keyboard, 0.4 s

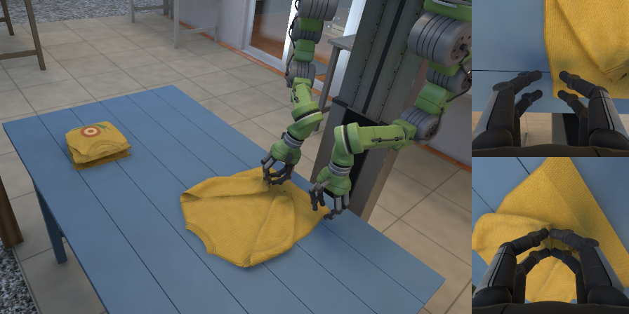R 190 724 911, -27 96 1, 96 27 3, 0, tips 18 -9 144, 18 6 143, -18 7 143, -18 -8 143. L 343 722 779, 0 100 0, -64 0 76, 26, tips 19 21 147, 18 -21 146, -18 -21 146, -18 21 147. Base. Camera 775, 6 58 81, 99 -10 0

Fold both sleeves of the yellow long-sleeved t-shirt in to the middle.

R> d17 f17 s7 k1 q5 j2
